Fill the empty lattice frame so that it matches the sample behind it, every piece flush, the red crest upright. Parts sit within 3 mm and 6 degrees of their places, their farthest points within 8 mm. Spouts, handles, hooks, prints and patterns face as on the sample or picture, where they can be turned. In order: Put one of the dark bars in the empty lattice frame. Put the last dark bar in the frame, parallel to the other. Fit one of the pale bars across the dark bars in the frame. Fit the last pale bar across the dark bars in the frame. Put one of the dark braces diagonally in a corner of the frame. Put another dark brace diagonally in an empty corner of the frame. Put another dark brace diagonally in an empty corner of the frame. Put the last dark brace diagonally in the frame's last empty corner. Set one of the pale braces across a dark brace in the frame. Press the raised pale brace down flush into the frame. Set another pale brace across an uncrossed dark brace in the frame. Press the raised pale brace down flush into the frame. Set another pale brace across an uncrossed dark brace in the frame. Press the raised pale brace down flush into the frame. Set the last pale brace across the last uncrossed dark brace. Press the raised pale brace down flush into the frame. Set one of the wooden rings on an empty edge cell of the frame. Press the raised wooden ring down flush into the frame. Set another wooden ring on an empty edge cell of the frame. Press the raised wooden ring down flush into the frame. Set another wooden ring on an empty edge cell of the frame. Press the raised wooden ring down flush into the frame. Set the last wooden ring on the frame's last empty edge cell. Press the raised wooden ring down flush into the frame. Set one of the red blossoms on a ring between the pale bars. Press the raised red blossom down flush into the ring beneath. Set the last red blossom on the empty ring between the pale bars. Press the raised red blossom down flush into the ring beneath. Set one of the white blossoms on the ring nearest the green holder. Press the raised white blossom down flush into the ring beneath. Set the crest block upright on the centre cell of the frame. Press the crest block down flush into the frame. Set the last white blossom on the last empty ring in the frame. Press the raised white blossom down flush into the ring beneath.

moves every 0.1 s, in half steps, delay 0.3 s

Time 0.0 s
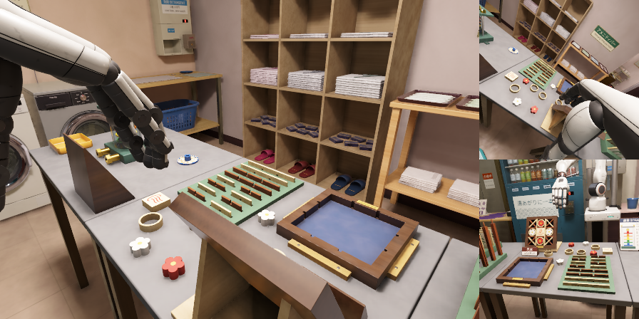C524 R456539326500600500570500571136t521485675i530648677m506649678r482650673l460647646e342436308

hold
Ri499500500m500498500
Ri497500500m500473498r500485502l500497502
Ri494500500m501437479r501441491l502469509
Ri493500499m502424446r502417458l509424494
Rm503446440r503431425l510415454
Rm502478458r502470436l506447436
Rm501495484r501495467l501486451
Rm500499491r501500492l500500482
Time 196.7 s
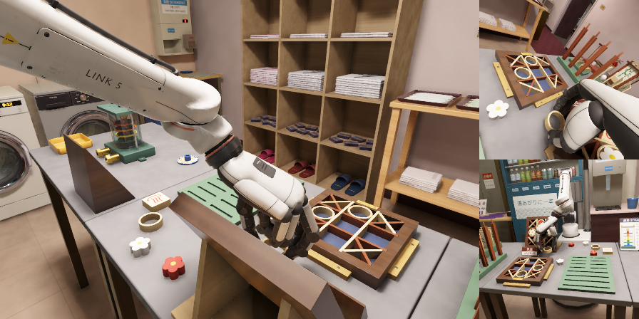C524 R518590361502600501597499475047t521533677i534601678m509602678r486558581l469559573e425488288

R600500523505462503500r500502499
R600498523504464501500
R600498521504464501500
R598498521504466501500
R596500522504468501500
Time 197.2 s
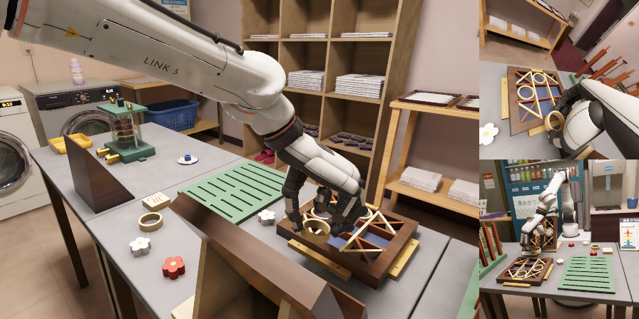C524 R543586367496600501600504507047t521533677i534601678m509602678r486561580l469559572e439492296

R585502520504470501500
R565510513504476499500
R543518508504484499500
R520524505
R506524501
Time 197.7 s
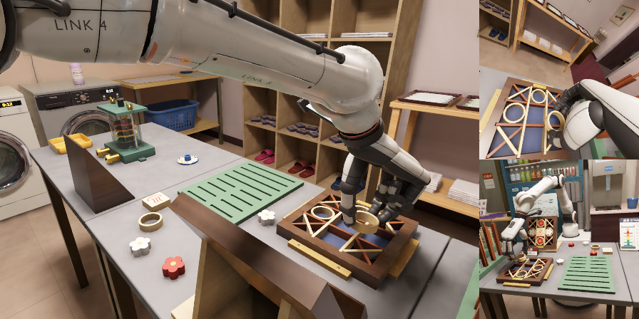C524 R567587372492600500593508537047t521533677i534601678m509602678r486561579l469559572e458502302

R498514500501500498500
hold
hold
R500498498
hold
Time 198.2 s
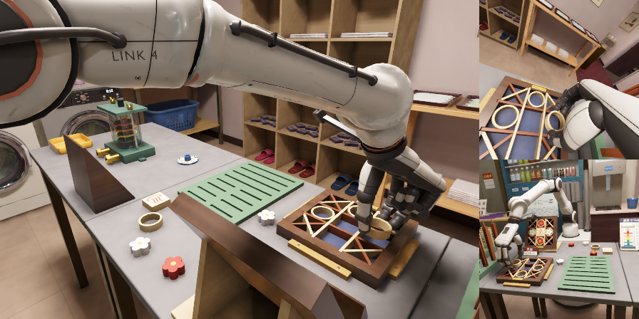C524 R571592373492600501591507542047t521533677i534601678m509602678r486561579l469559572e461504303

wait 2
R499500496502500500500
R499502494504500499500
R499504494
R498504499
R498504500
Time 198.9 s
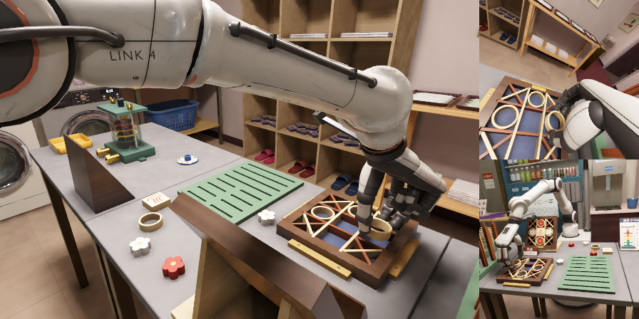C524 R572592373492600502591506542047t521533677i534601678m509602678r486561579l469559572e461504303

R500504500
R501502498500500498500
R501500498499500496500
R500500498500500492500
R496502499501500489500
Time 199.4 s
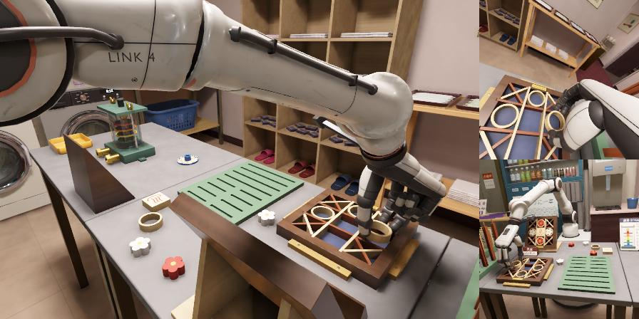C524 R572594373493600502591505542047t521533677i534601678m509602678r486561579l469559572e461504303

R494502499500500490500
R494502499500500492500
hold
hold
R498498499
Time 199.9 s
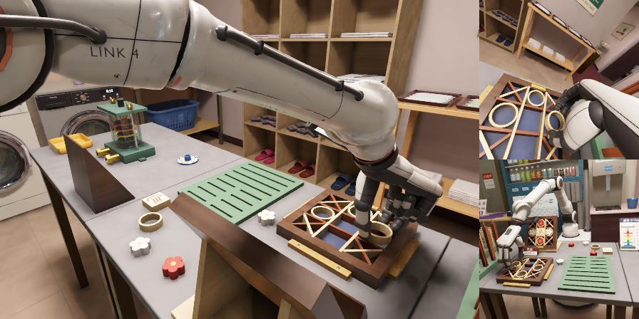C524 R572594373501600503591498542047t522533677i534601678m509602678r486561579l469559572e458502302

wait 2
Rt501507499i499496499m500497499
R500496498t500502500i500499500m500499500
Rt500499500i500501500m500501500
R500494498t500499500i500501500m500501500
R500486498t500498500i500502500m500502500
R500480500t500498500i500503500m500503500
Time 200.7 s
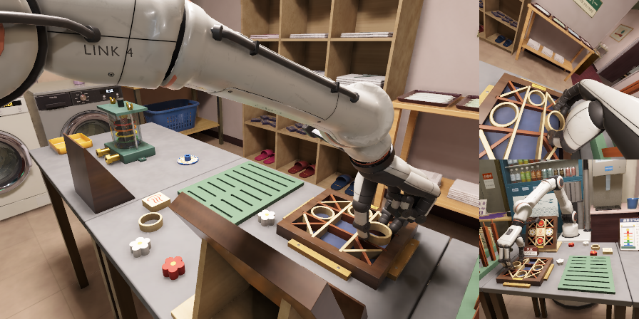C524 R571594373501600503591498542049t522532677i534602678m509603678r486561579l469559572e458502302

R498476500t500496500i500504500m500504500
R498480499t500504500i499495500m500496500r500496514l501496513
R500484498t500511500i499488500m500489500
R500492500t500513500i500486500m500487500
R500496500500500498500t500511500i500488500m500487500r500500503l500500502
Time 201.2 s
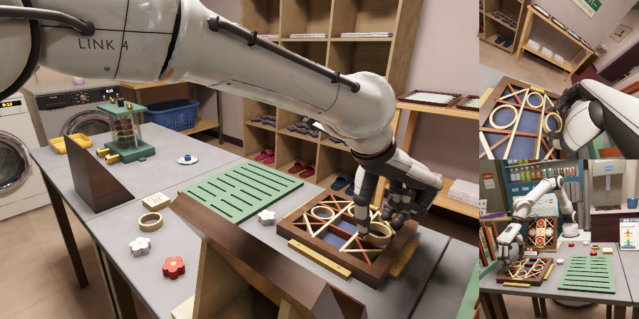C524 R571591373501600503591498542056t522529677i534606678m509607678r486561580l469559573e457501301

R500496500t500504500m500494500
Rt500503500m500495500
Rt500505499i500496499m499497499
R500500500t500502500i500500499m500498500
R500502500498500500500
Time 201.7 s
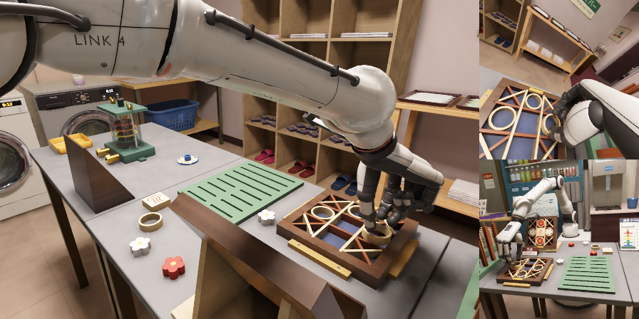C524 R572589373502600503591497542024t522543677i534588679m509590678r486557593l470555585e457501301

hold
R500502498500500498500
R500506498
R498512499
R498514500
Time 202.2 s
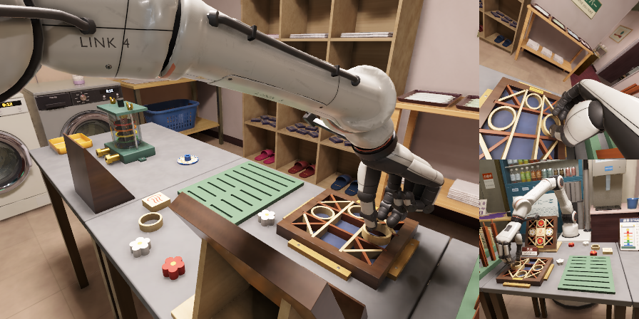C524 R572590373502600502591497542021t522545677i534588678m509588678r486557593l470555585e457501302

R498516500
R498520499
R498522499t499500500i500500501m499501500
R500520498
R500518498
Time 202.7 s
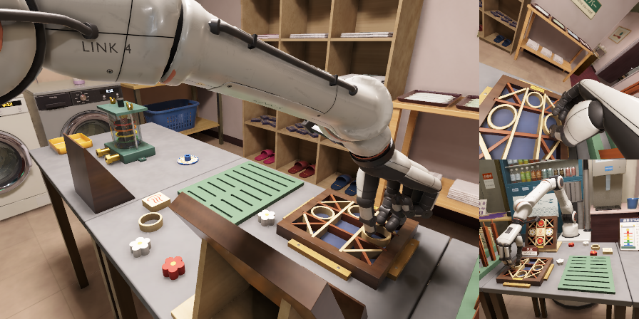C524 R572593373503600502591497542020t522546677i534588678m509587678r486557593l470555585e457501302

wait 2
Rt500499500m501500500
hold
R497514497
Rt500499500
hold
Ri500500499
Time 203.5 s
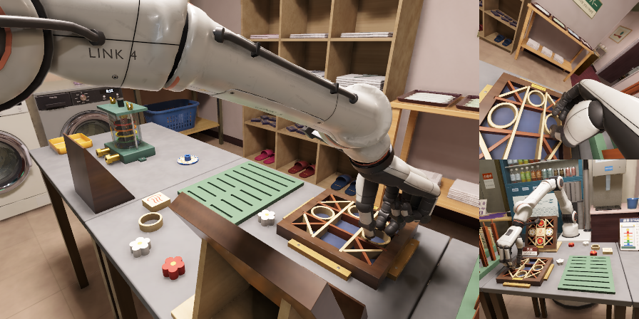C524 R572595373502600502591497542021t521546676i534587678m509588678r486557593l470555585e458502302

hold
R498506499
R498498499
R500488498
R493476498t500494501i500504501m500503500
R472468503t500490500i500509500m500509499
R444468508500498500500t500486500i500514500m500514500
R418480512t500486500i500514500m500515500
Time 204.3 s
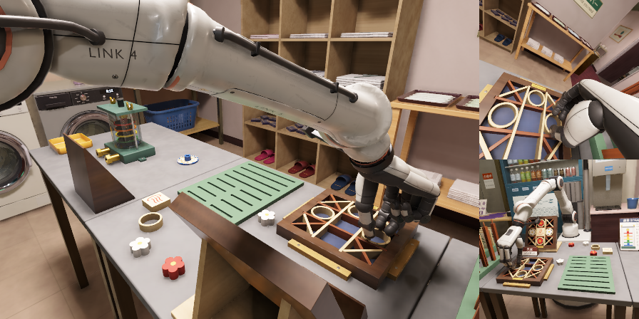C524 R572595373502600502591497542021t521545676i534587677m509588678r486557593l470555585e458502302

R401492514498496500500t500491500
R391500517499494502500
R391500517
R391498517500496502500i500501500
R389498517500496502500
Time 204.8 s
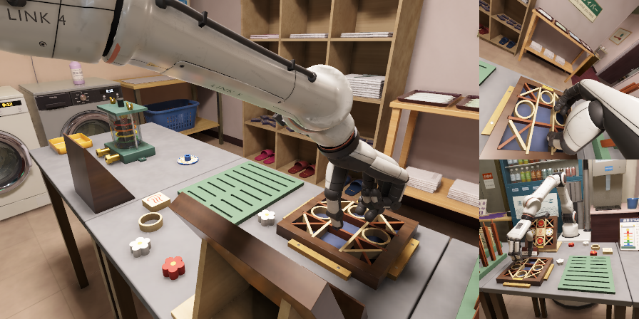C524 R553589376503600502590497544057t521527677i534605678m509606678r486557593l470555585e442494297

R388500515499496502500
R392500514499494502500
R393498516499494504500
R391498517499496504500
R389500517499496504500
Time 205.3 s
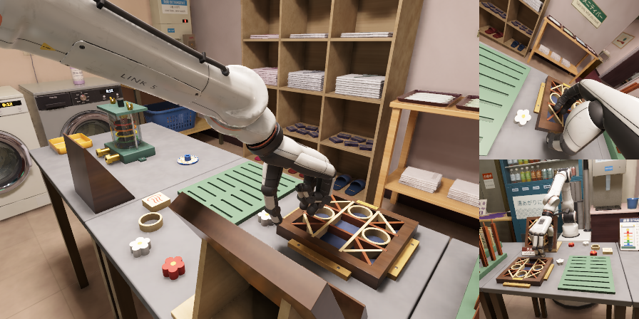C524 R523589381503600502588496547058t521527677i534606678m509607678r486557593l470555585e426488289

R393500516499496504500
R391500517499494504500
R391500517
R391500517499496502500
R393500516499494502500
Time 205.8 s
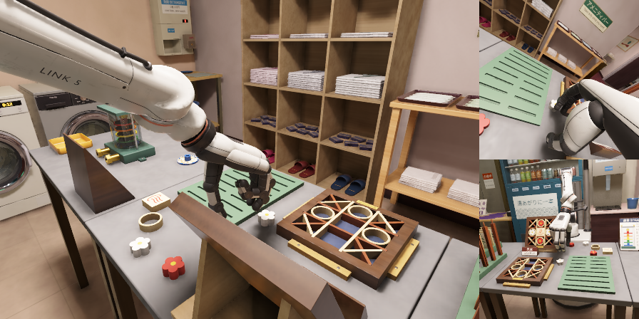C524 R494589385502600502586497551058t521527677i534606678m509607678r486557593l470555585e417487280

R391500517499494504500
R393498516499496504500
R402502514499496504500
R415506513
R436514509499496504500
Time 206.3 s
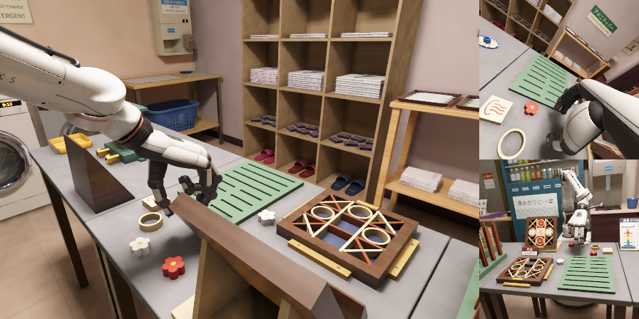C524 R468589389502600502584497554058t521527677i534606678m509607678r486557593l470555585e414487274

R458522506
R480526503
R494524501
R500514498
R501504498
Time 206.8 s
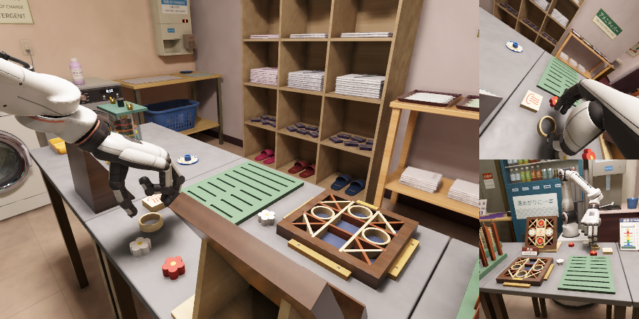C524 R447593392501600501583498556058t521527677i534606678m509607678r486557593l470555585e415487275

hold
hold
hold
hold
hold
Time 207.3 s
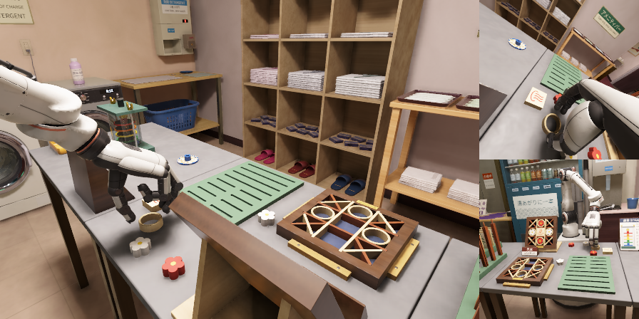C524 R447595393500600501583499556058t521527677i534606678m509607678r486557593l470555585e415487276

R500506498
R500512498
R502516500
R502516500t500503500i500497500m500497500
R501516498t500505500i500495500m500495500
R500514498t500505500i500495500m500495500
Rt500505500i500495500m500495500
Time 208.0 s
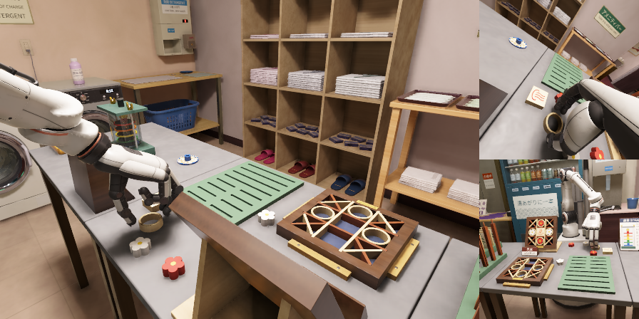C524 R447599393500600501583499556057t521527677i534606678m509606678r486557593l470555585e415487278

Rt500499500i500495500m499500500
Rt500502500i500499500m500499500
R501500498t501507499i500499499m500498499r500500497l501501497
Rt501512498i499498499m500495499r500500496l501501496
Rt501510498i499496499r500500496
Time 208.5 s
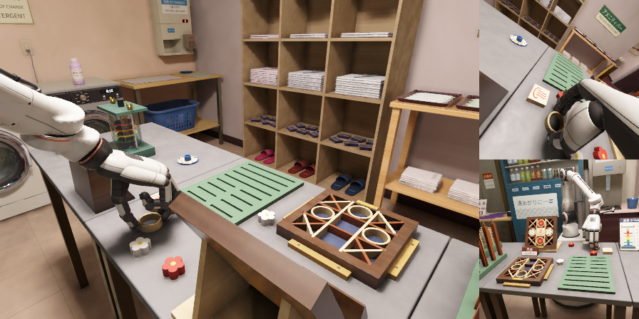C524 R447601393500600501582499557050t521529677i534600678m509602678r486557593l470555585e416487279

Rt500510498i499494499m500494498r500500496l501501496
Rr500500496
R500498500r500501496l501501497
R500488500m500495499r500501496l500501497
R501474498
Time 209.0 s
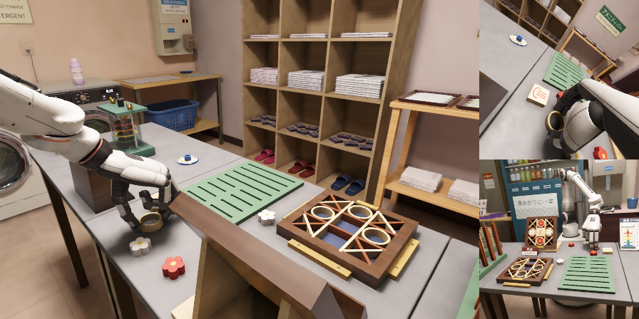C524 R447601393500600501583499556047t521532676i533600678m509601678r486557588l470557579e416487279

R501452498r499501496l500501497
R510438498
R541444492500498502500r499501497l500501497
R577460485500496502500
R597478482500494502500r500502498
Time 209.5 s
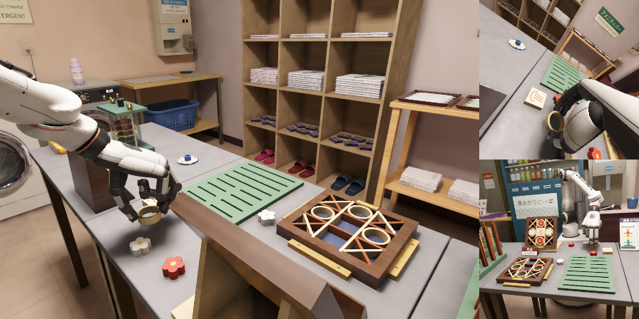C524 R447592393500600502583499556047t521532676i533600678m509601678r486558582l470559574e415487274

R602492479500494502500
R606500478500496502500
R608500478502496501500
R606500478502496500500
R606498478500496500500
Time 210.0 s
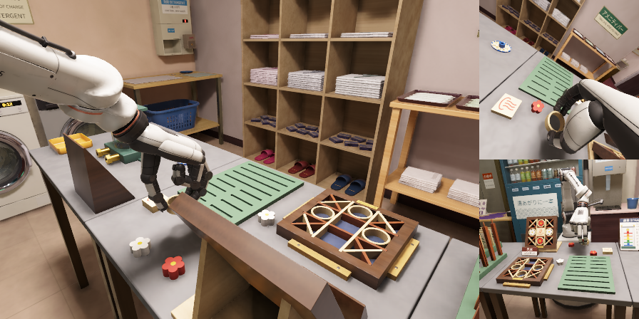C524 R472586388497600501580502560047t521532676i533600678m509601678r486560579l469559572e414487273

R604500480500496500500
R606500480502496500500
R606500478502496500500
R606498478500496500500
R606500478500496500500
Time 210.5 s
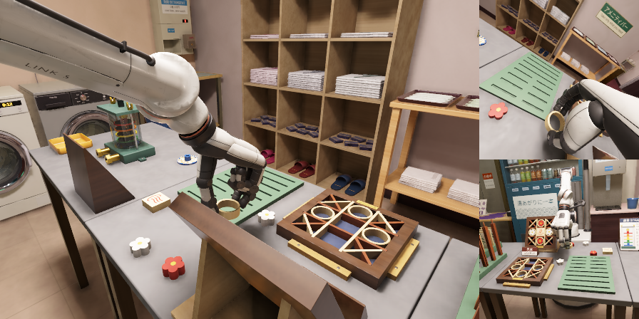C524 R500586383495600501577503564047t521532676i533600678m509601678r486560579l469559572e419487282

R604500479500496500500
R604500479500496500500
R602500479502496500500
R596500480502496500500
R584502481500496500500
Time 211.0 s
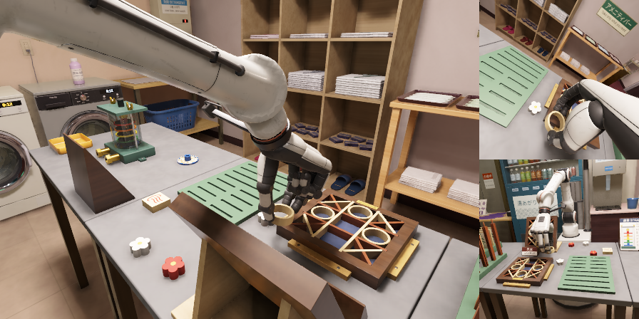C524 R525586378492600501574505567047t521532676i533600678m509601678r486560579l469559572e430489289

R567508486
R543518489501498498500
R519522495
R503520497
R498512499
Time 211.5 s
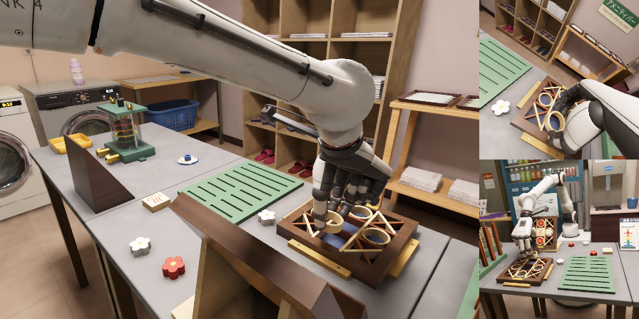C524 R549589373491600501571506570047t521532676i533600678m509601678r486560579l469559572e449496296

hold
hold
hold
hold
hold
hold
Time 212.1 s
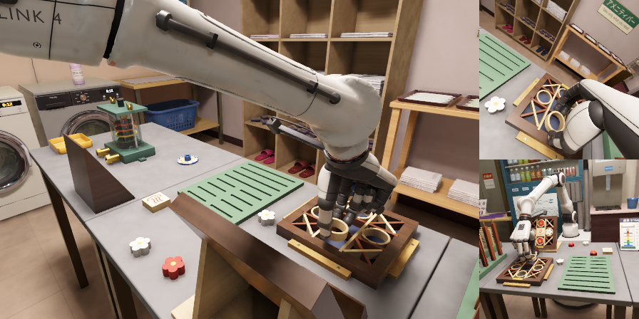C524 R550592373492600501571505571047t521532676i533600678m509601678r486560579l469559572e449496296

hold
R500502500
R500508500498500499500
R498508500
R498504499
R501502498
R503500497501500496500
R500500498500500492500
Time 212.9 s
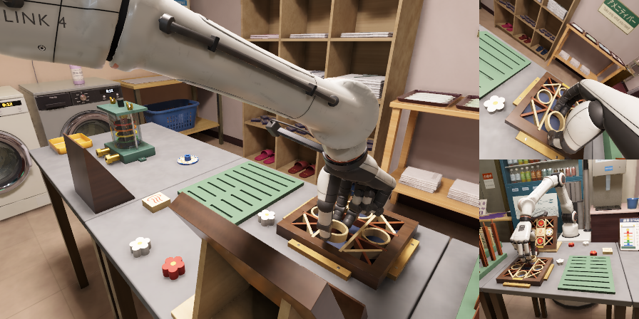C524 R550593373492600500571505570047t521532676i533600678m509601678r486560579l469559572e450496297

R494500499500500490500
R494502499500500490500
R493504498500500492500
R496502499501500496500
hold
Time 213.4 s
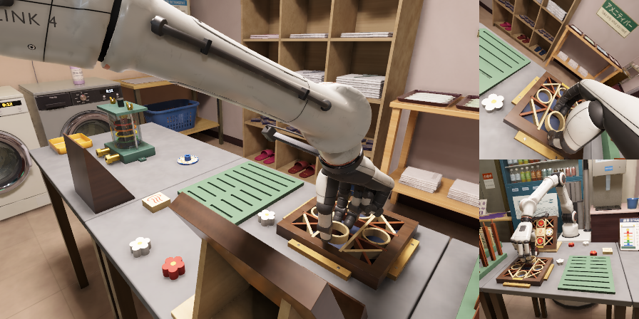C524 R550594373497600500571502570047t521532676i533600678m509601678r486560579l469559572e448495296

hold
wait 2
Rt502510499i500496500m499495499r499501500
hold
hold
R498500499
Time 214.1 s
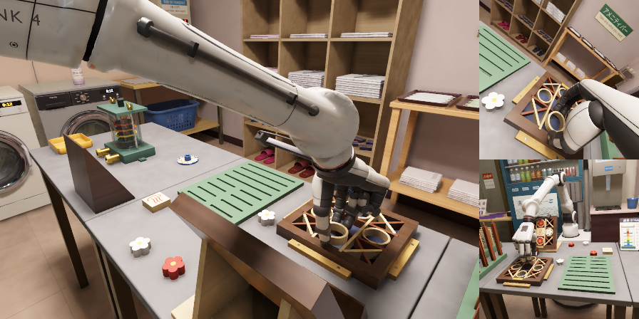C524 R550595373501600500571499570047t521532676i533600678m509601678r486560579l469559572e446495296

hold
hold
R498498500t501507499m500496499
R498496500t500502500i500499500m500499500
Rt500499500i500501500m500501500l500500501
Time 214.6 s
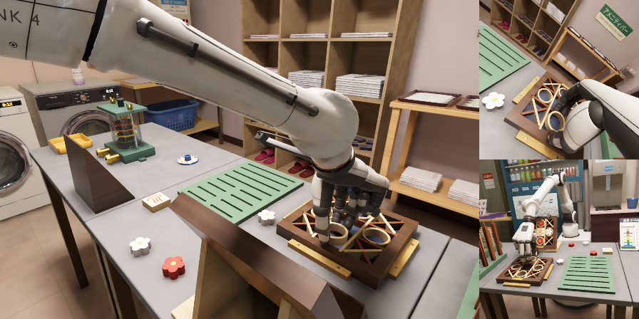C524 R549595373501600500571499570047t522532677i534600678m508601678r485561580l469559572e446495296

R500494498t500499500i500502500l500500501
R500486498t500498500i500502500m500502500l501500500
R500480498t500498500i500503500m500503500l501500499
R500476498t500496500i500505500m500504500r500499502l501499501
R498478499t500505500i500495500m501496500r501496514l501496512
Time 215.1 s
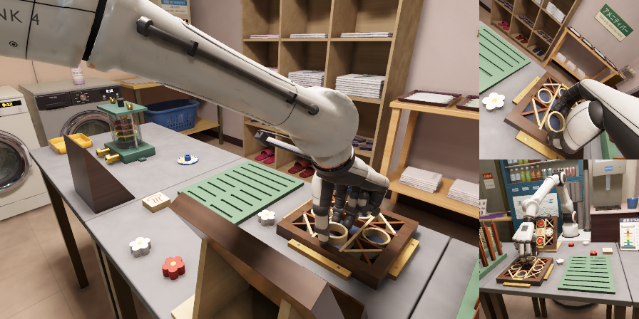C524 R549594373501600500571499570050t521530677i534602678m508602678r485561580l468559573e446495296

R500484498t500512500i500488500m501489500
R500492500t500514500i500486500m500487500
R500496500502500500500t500512499i500493499m500488499
R500496498t500505499i500494499m500494499
Rt500500499i500498500m500499500
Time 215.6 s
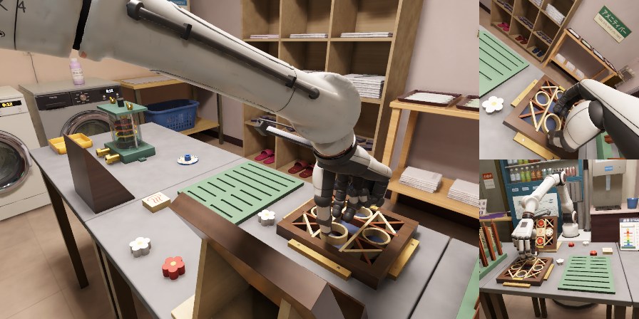C524 R550589373501600500571499570034t521539677i534594679m509595678r486557593l469555584e445494295

Rt500504498i499495499m500498499r500501499l501500499
Rt500499500i500498500m500499500r500501500l501500500
R500500498502500500500t500501500i499498500
Rt501510497i499494498m500494498r500500497l500501498
R500502498t500499501i500501500m500499500r500500501l500500501
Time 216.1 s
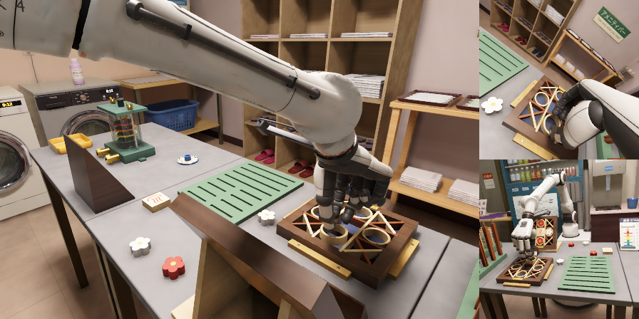C524 R550589373501600501571498570021t521545675i534587678m509589677r486557593l470555584e445494295

R500506500t500501500i500499500m500499500r500500501l500500501
R500512500t500506499i500497500m500497499r500500498l500500498
R498516499t500499501i500501501m500501501r499500500l501500500
R498518499t500496502i501503501m500503501l500500501
R500518498i501505501r500500502
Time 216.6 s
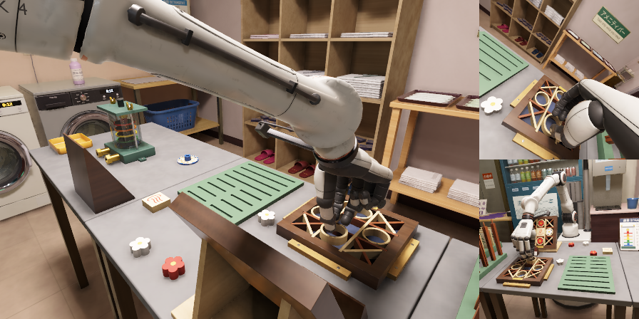C524 R550591373501600502571498570014t522549675i533584677m509585677r486557593l470556584e446494295

R498520499t500495501
R497520497t500495501i500502500
R497518497
Rt500496501
Rt500496501
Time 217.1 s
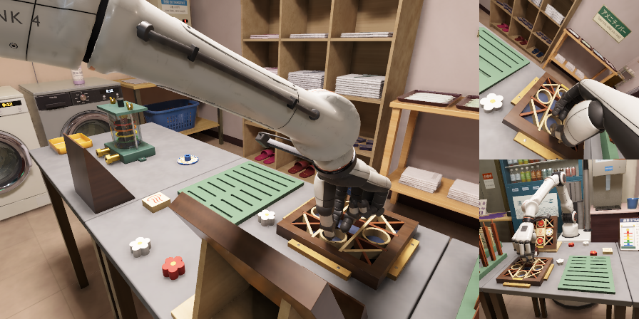C524 R550595374501600502571498570018t521548676i534588678m509588678r486557594l469556585e447495296

Rt500496501i500502501
hold
Rt500495501m500500501
Rt501495501i500503501
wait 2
R497506497i501504501
R497498497
R497488497t501495501m500501500
R493478498500502500500t501492501i500502500m500504500
R475468498500508500500t500488501i500506500m500509500
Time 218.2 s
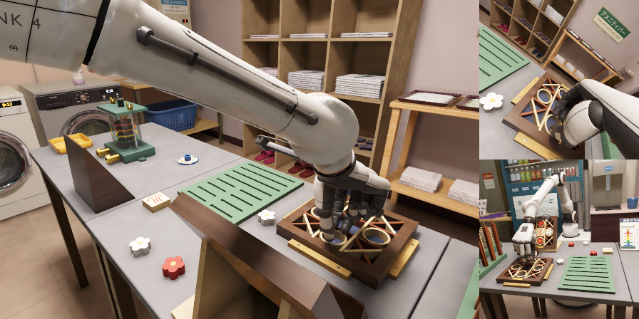C524 R550596374502600502571497571020t521546676i533587678m509587678r486557594l469556585e447495296

R451466500500514500500t500493500i500507500m500509500
R431476503500520500500
R418490504498524500500t500500499
R412498503499526502500
R412498503499526502500
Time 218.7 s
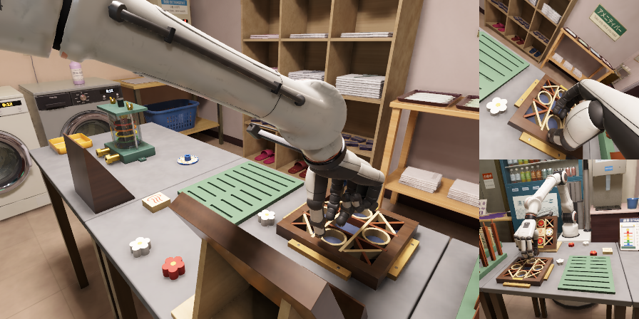C524 R545590373502600502575497566039t522535677i534595678m509596678r486557594l469556585e441492293

R410498502499526502500
R404500503498528500500
R395500501498532500500
R391498500499532502500
R390498496499534502500
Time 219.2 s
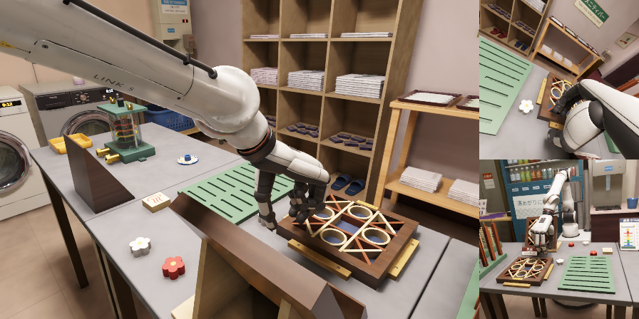C524 R522589374502600502589498546041t522535677i534597679m509598678r486557594l469556585e425488286

R392500489497534503500
R395502483497534505500
R398500470497534505500
R407500455497532505500
R426504442497526505500
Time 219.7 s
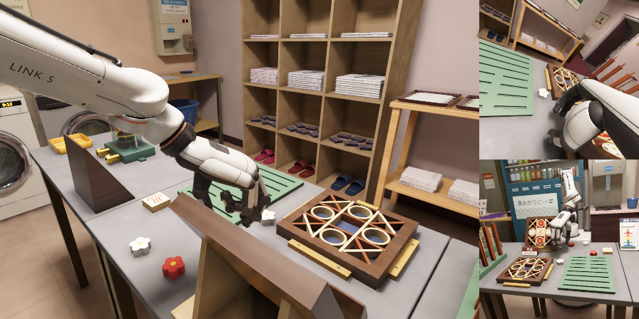C524 R491589373503600502599497513041t522535677i534597679m509598678r486557594l469556585e414487275

R449508436499520504500
R468514446499516504500
R480522462497510505500
R489528482
R497524495
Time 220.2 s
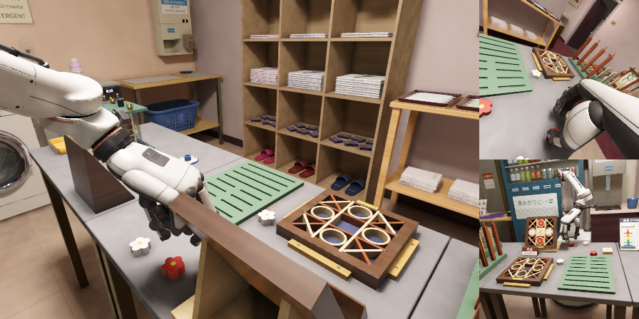C524 R472590361503600502599497490041t522535677i534597679m509598678r486557594l469556585e412488266

R500514498
hold
hold
hold
hold
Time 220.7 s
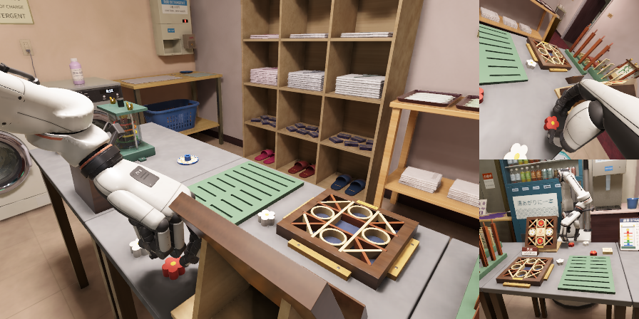C524 R469595356501600501599499485041t522535677i534597679m509598678r486557594l469556585e412488265

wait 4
R502500500
hold
R502500500
hold
hold
R501506498
R501514498
R502518500
R502518500t500503500i499495500m500497500
